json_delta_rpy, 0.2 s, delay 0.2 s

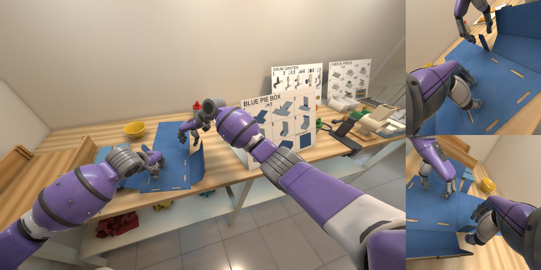R 601 -66 70, -1 1 -100, 54 84 0, 41, tips 15 19 124, 21 76 126, 4 75 125, -12 76 122. L 512 80 18, 0 -1 -100, -94 35 0, 41, tips 15 -19 124, 21 -75 126, 3 -76 125, -12 -76 121. Base. Camera 147 -20 507, 73 -18 -66, -24 -97 0

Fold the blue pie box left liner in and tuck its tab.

{"right": {"position": {"x": 0.5, "y": 0.2, "z": 0.0}}, "left": {"grip": 0.42, "middle": {"middle_x": 1.1, "middle_y": 1.0, "middle_z": 0.1}}}
